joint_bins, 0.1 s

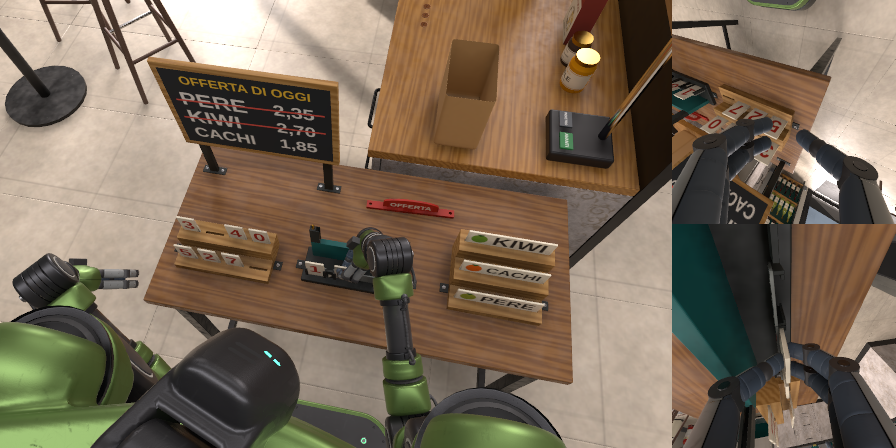R joints -18 1 114 10 -75 -154, 480 -12 938, -11 41 -90, -99 -4 11, 0, tips 0 -6 144, 12 9 146, -12 9 146. L joints 57 -3 132 6 -103 -132, 338 463 1007, 41 -36 -84, 0 92 -40, 25, tips 0 22 145, 12 -21 146, -12 -21 146. Torso joints 671. Base. Camera 59 -91 1991, 45 10 -89, 19 -98 -2

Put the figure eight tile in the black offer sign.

128 128 128 128 128 128 0 128 128 128 128 128 128 128 128 128 128 128 128 128 128 128 52 128 128 128 128 128 128 128 128 128 128 128 128 128
